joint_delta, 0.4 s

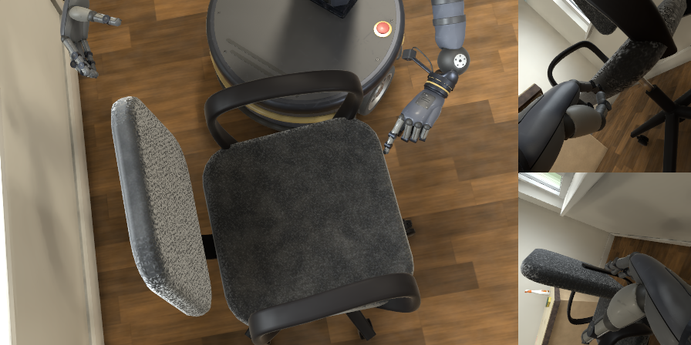R joints 15 24 4 123 -106 66 -97, 501 -125 767, 6 100 6, 92 -3 -39, 96, tips 15 -12 123, 21 106 124, 4 106 125, -13 107 122, -28 104 102. L joints -53 1 37 101 -42 40 52, 204 428 385, 62 12 -78, -79 9 -61, 0, tips 33 -78 95, 25 -108 122, 5 -40 64, -10 -38 59, -22 -37 55. Torso joints 357. Camera 880 701 2254, -22 -26 -94, -58 81 -9

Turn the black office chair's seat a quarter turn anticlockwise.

R500500500500500500500500 L477519454511491538509500t500500500i505497498m500500501r500500500l500500501
